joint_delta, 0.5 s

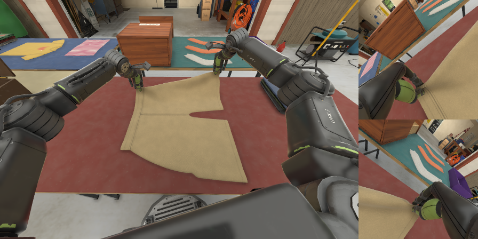R joints 89 44 -77 60 -117 65 -148, 682 -382 891, 5 -1 -100, 97 -24 5, 0, tips 17 40 125, 22 53 127, 4 48 125, -12 47 122, -27 49 109. L joints 87 14 -81 58 62 -61 34, 688 52 851, 4 -1 -100, -97 24 -4, 2, tips 15 -35 125, 22 -52 126, 9 -52 126, -12 -47 122, -28 -49 109. Torso joints 278. Base. Head -14 50. Camera 99 -20 1243, 62 -15 -77, -24 -97 0

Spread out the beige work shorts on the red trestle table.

R539562510634494570555500t505544473i495470485m502488493r500500500l499500500 L532550483600503478556498t506455474i496528486m497513493r500500500l501500500 T497 B500500500
